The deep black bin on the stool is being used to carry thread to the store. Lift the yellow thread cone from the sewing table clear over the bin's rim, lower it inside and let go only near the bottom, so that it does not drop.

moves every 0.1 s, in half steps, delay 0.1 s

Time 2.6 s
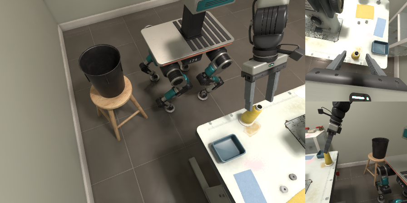C560 R589638326519587455408500460079e573521426

R500502500
R502512494
R505524486
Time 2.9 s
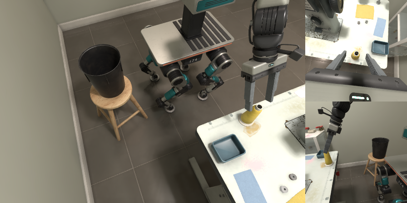C560 R589639326519587455408500460079e573521425

R507534480
R508536479
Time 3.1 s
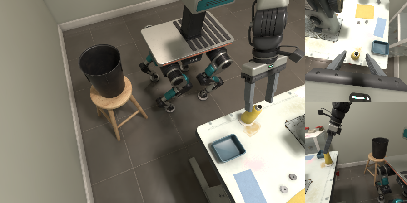C560 R590642324519587455408500460079e573523424

R507534480
R507530483
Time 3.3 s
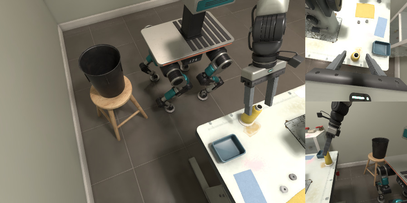C560 R590645322519587455408500460079e574526422

R507524487
R504514491
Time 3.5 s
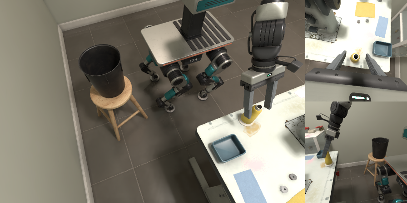C560 R591646321519587456408500460079e574529421

R502510494
hold
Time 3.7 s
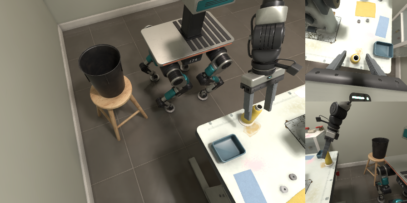C560 R591648321519587456408500460079e574530420

R501500498
R500500500500500500460
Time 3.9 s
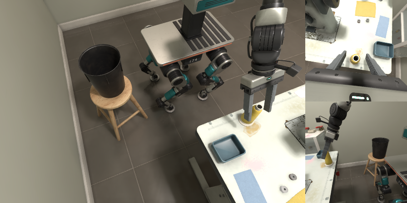C560 R591648320519587455408500460079e574530420

R500500500500500500460
R500500500500500500460
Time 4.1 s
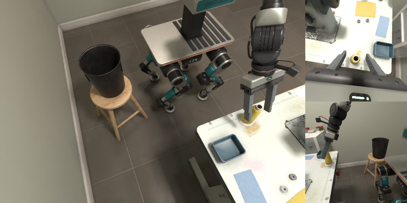C560 R591648320520587455408500460069e574530420

R500500500500500500473
hold
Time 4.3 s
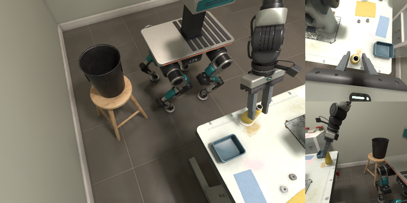C560 R591648320520587455408500460035e574530420

hold
hold
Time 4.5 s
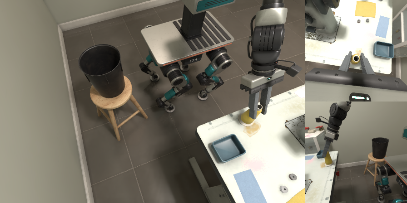C560 R591648320519587455408500460035e574530420

hold
R500480500
R498460503
R484432508
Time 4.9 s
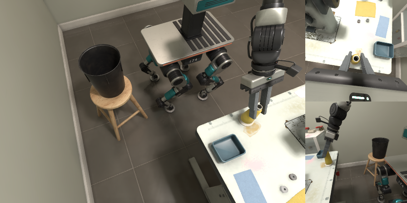C560 R591647320519587455408500460035e574528421

R467418518500504500500
R435418532500508500500
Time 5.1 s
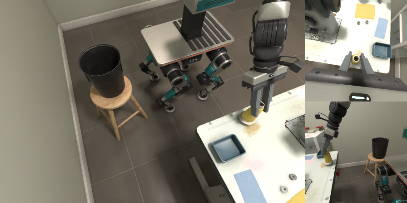C560 R590641321519587455408500460035e573524424

R411428549502514501500
R387450559502518501500
